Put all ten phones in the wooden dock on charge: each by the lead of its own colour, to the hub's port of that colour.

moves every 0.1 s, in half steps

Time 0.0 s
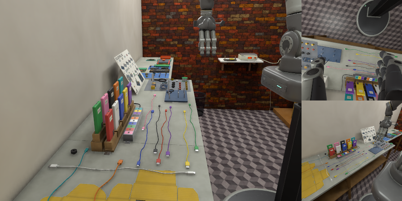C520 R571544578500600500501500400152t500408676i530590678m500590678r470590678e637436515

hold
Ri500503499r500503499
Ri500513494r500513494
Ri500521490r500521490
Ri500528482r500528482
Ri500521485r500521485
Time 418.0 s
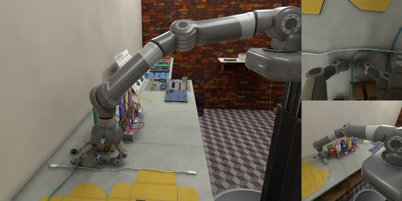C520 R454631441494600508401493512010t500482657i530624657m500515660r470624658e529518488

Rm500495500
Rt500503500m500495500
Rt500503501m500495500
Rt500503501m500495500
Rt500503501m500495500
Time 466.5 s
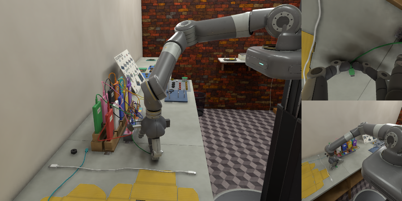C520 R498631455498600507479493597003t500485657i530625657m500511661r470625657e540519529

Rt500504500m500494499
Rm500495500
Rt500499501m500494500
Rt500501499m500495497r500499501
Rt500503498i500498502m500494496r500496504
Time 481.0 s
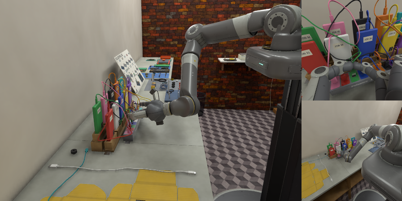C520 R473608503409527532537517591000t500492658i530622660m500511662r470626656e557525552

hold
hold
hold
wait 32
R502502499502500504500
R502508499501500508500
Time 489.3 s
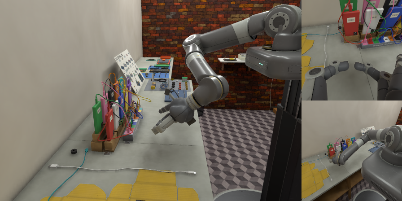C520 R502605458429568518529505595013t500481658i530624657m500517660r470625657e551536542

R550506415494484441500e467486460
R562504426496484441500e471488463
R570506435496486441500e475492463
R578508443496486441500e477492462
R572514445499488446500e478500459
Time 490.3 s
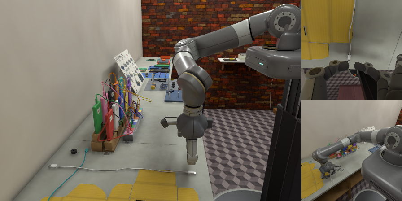C520 R530616424501600508508492599013t500481658i530624657m500517660r470625657e539538516

R498516496
hold
hold
hold
R494512501
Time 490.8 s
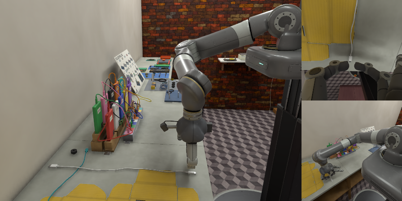C520 R530618424501600507508492599013t500481658i530624657m500517660r470625657e539539516

R489526500
R487540501
R486546504e502508499
R490540502498500501500e501506497
R496528500e504510500
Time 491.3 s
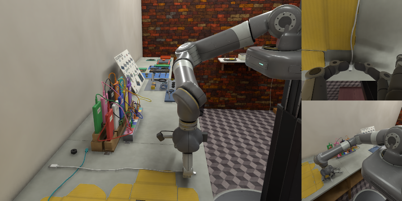C520 R526628424501600507508493599013t500481658i530624657m500517660r470625657e540542515

R501520502e502504499
R501514502e497494499
R498506501e496492500
hold
hold
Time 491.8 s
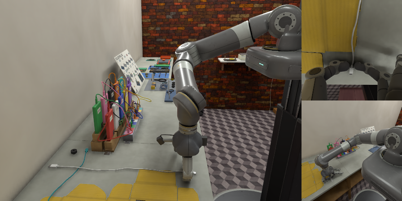C520 R527631424501600506508494599012t500482657i530624657m500517660r470625657e540542515

hold
Rt500504501m500495500
hold
hold
Rt500503501m500495500
Rt500503501m500495500
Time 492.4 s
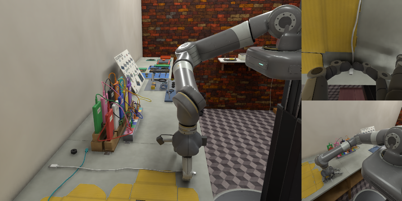C520 R526631424501600506508494599003t500486657i530624657m500512660r470625657e540542515

Rt500503501m500495500
Rt500503501m500495500
Rt500498501m500498500
Rt500502499i500498502m500494497r500497502
Ri500496504r500495504
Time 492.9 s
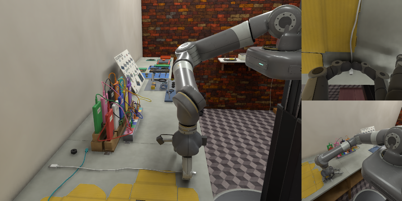C520 R526631424501600506508494599000t500487657i530624657m500508661r470624657e540542515

Rt500503499r500494505
Rr500495504
hold
Rr500497502
hold
hold
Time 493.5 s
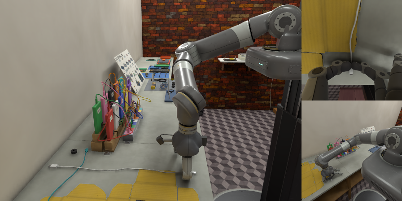C520 R526631424501600506508494599000t500487657i530621661m500508661r470616663e540542515

R501498502
R501490502
R500478500
R500472500i500498501m500494496r500498502
R500476500t500504498i500496503m500493496r500496503e496488502
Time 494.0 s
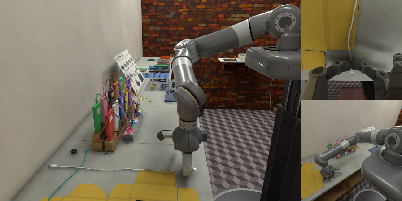C520 R527626424501600507508493599000t500487658i530619662m500508660r470616664e539539515

R498480501i500495504r500494504e498492501
Ri500492506m500492496r500492505
R500496500t500505498i500492506m500491495r500492505
Rt500505497r500493504
Rt500506497i500494504m500490494r500493504
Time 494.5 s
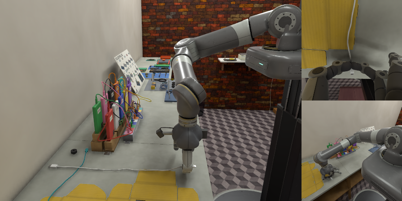C520 R526624424501600507508493599000t500488658i530610669m500508661r470605671e539537516

Ri500507494r500507496
Ri500510492r500513492
Ri500512491
Ri500511491r500512491
Ri500508493r500511491
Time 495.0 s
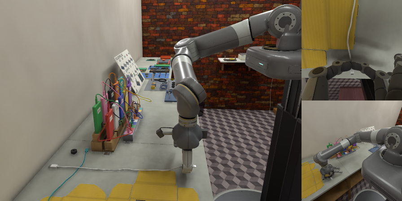C520 R526624424501600507508493599000t500488658i530622659m500508661r470619662e539537516

Ri500506495r500509492
hold
hold
hold
hold
R503494501
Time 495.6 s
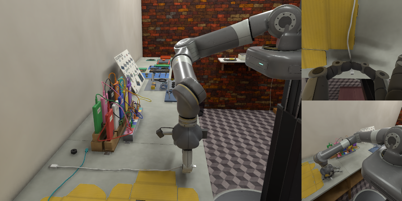C520 R526624424501600507508493599000t500488658i530626655m500508661r470626655e539537516

R503484501
R506466504500502500500
R510450509499504503500e495468513
R516428513e494454522
R523410514500504504500e492438521
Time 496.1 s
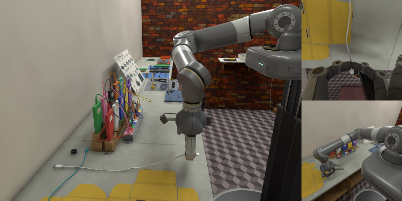C520 R529610426499600506510494599000t500488658i530626655m500508661r470626655e537530519

R529392516498506505500e493418525
R533382521498506505500e497404528
R534376523500506504500e500394524
R536376522500506504500
R536376522498506505500e516394526
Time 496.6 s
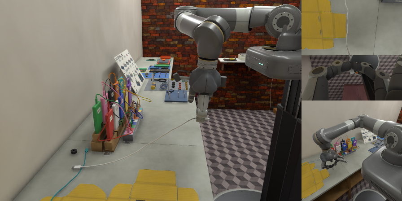C520 R538578432492600504517498599000t500488658i530626655m500508661r470626655e537503526

R536376522498506505500e523400523
R536376522500506504500e529394522
R536374522500506504500e537394521
R535378520500506504500e543402525
R533384521498506505500e551406522
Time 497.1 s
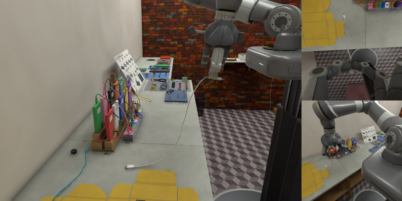C520 R548544438486599502522501597000t500488658i530626655m500508661r470626655e547475534

R529394518498504505500e553418521
R528404514499504503500e551430517
R523416514499506503500e548442514
R520426511500506504500e540452513
R517438510499504503500
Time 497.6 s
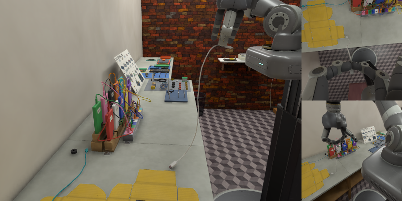C520 R555520442481598501527504596000t500488658i530626655m500508661r470626655e560457539

R512448508499504503500
R509458507
R509468505499502503500
R505478502
R503486503
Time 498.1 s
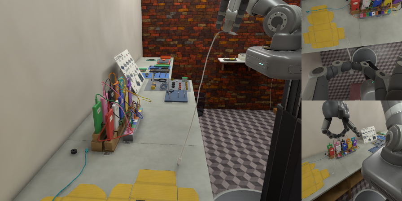C520 R557511443479598501529505596000t500488658i530626655m500508661r470626655e568450541

hold
hold
hold
hold
hold
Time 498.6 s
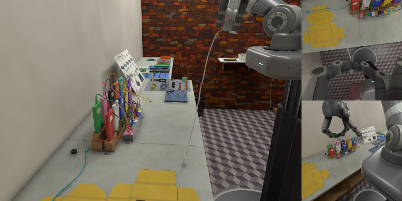C520 R557511443479598501529505596000t500488658i530626655m500508661r470626655e568450541

hold
hold
hold
hold
hold
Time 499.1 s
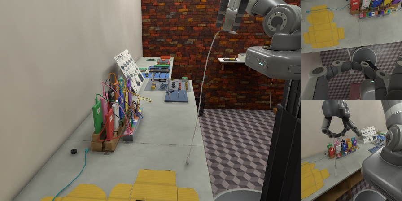C520 R557511443479598501529505596000t500488658i530626655m500508661r470626655e568450541

hold
hold
hold
hold
hold
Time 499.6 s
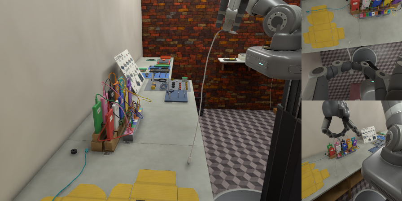C520 R557511443479598501529505596000t500488658i530626655m500508661r470626655e568450541

hold
hold
R497504499501506502500e497498493
R490510498503510503500
R482520495505516502500
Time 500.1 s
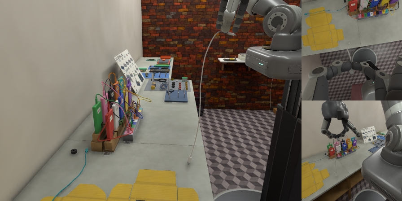C520 R556512443478597504534504594000t500488658i530626655m500508661r470626655e568449540

R475530493508526503500
R468542492511536504500
R463552490511542506500e496458436
R455562491511548510500e491460423
R447570494513550514500e492460410
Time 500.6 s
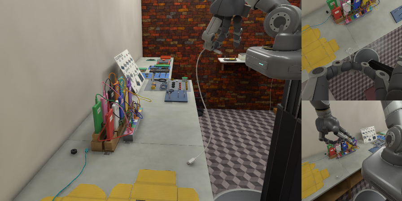C520 R545527441478595523567498574000t500488658i530626655m500508661r470626655e567438524

R447574499512552519500e489466404
R449576502511550521500e480480404
R449580509512548528500e466504410
R449584513512548532500e453524411
R448590516512548534500e451534408
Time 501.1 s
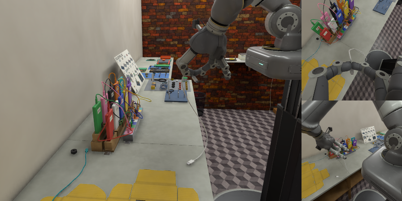C520 R530548444473584547593511534000t500488658i530626655m500508661r470626655e559436497

R446592517511548536500e450544404
R446590521514542538500e450556408
R446584526516536537500e455564415
R445572535517522534500e462564432
R442556542520508531500e469556448
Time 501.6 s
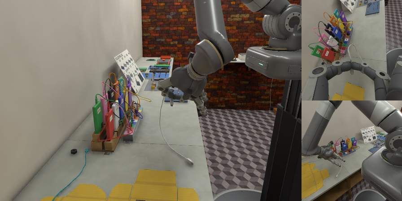C520 R515570452466565568591540508000t500488658i530626656m500508661r470626655e547451474

R442538551524490525500e477546466
R440524558528474519500e480536485
R438508568531460515500e483526507
R438498574533450512500e485516526
R438492579534446509500e487514540
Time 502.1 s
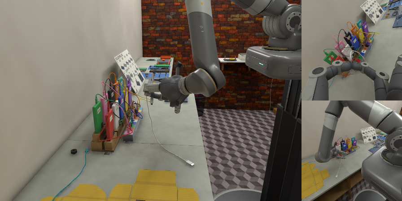C520 R496573470436538566576546546000t500488658i530626656m500508661r470626655e542460472

R438490579536444508500e486514549
R441492576536446508500e485518556
R442492573534448507500e488518564
R441494571532450508500e491514569
R440496567529454507500e494514566
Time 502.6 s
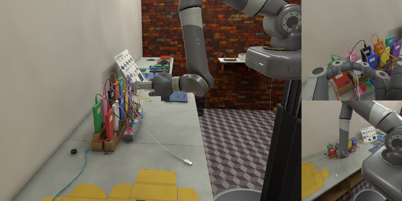C520 R478569490408515537540529587000t500488658i530626656m500508661r470626655e538463487

R440500558527460506500
R439504550524466505500
R440508539516476502500
R444512526509484501500
R453514516504492500500
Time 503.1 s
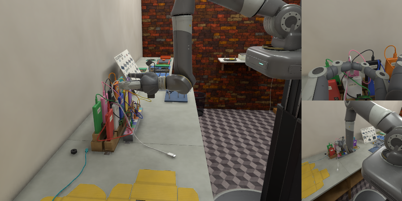C520 R462571500402507516517515597000t500488658i530626656m500508661r470626655e537467496

R462514508
R473510503
R483508501
R492506501502500499500
R498502501
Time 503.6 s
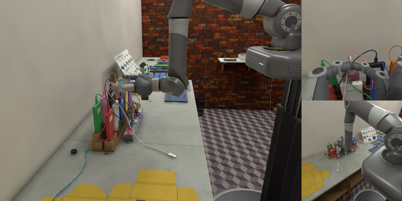C520 R456573501401507516517514598000t500488658i530626656m500508661r470626655e536470496

hold
hold
hold
R497508499497500503500
R498518496495502509500
R498524496497502512500e483550507
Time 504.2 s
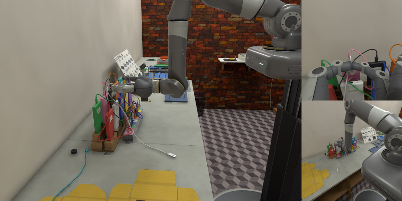C520 R456574501401504516517517597000t500488658i530626656m500508661r470626655e535474497

R498526496498502512500
R500522496
R501514497499500503500
R502506499
hold
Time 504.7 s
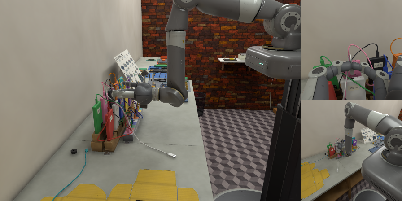C520 R456579500401499517517519597000t500488658i530626656m500508661r470626655e532482498

R500500500
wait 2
R502502499502498495500
R503506497502496490500
R503508497504496489500
R503508497504498489500
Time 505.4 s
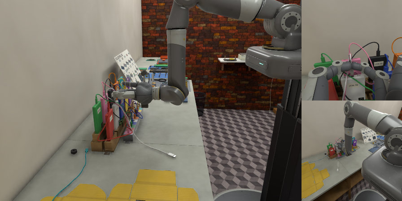C520 R456581499401504515515516598000t500488658i530626656m500508661r470626655e533480496

R499506498503498492500
R496506500
R496508502
R498510501
R500512500
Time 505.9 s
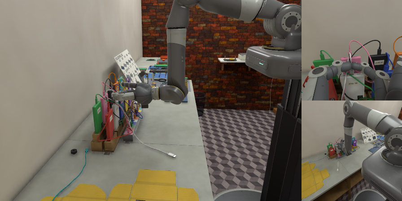C520 R455582499401507514515514598000t500488658i530626656m500508661r470626655e533479495

R502514499
R502516499i500501499
R502518499
R502522499
R502520499
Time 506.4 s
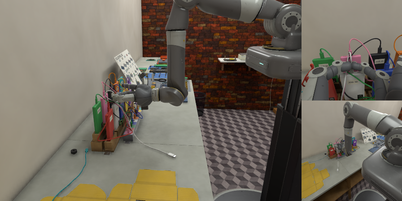C520 R455584499401506514515514598000t500488658i530627655m500508661r470626655e532482495

hold
R500502500
hold
hold
R502502499
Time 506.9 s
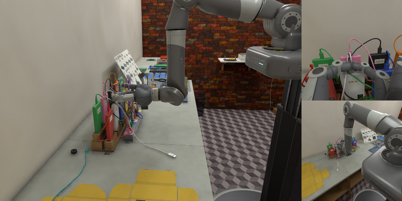C520 R455584499401507514515514598000t500488658i530627655m500508661r470626655e532481495

hold
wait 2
R502502499t500499500i500498502m500502499r500498502
R502502499t500492500m500510499
Rt500491500m500512498
Rm500512499
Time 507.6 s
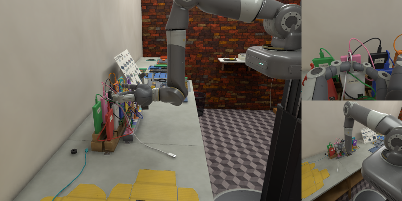C520 R456584499401507514515514598008t500483658i530625657m500515660r470625656e532481495

Rt500497500m500504500
Rt500501500m500499501
Rt500501500
R502498499
hold
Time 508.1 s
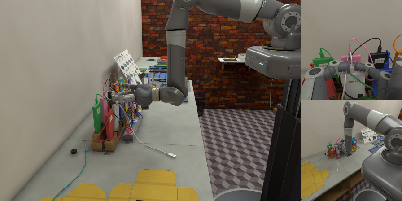C520 R456584499401507514515514598013t500481658i530625657m500518660r470625657e532481495

R508496499
R519492498
R537486495
R554482494
R572476491e508480514
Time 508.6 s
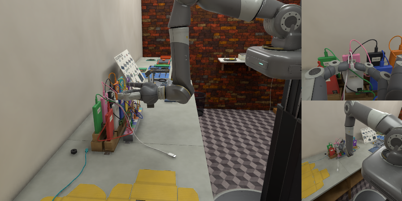C520 R464581498401507514515514598013t500481658i530625657m500517660r470625657e533478498

R587472484500502500500e508480514
R588478471503506501500
R577492456504510500500
R555512435505516496500
R534528418507522491500e483546455
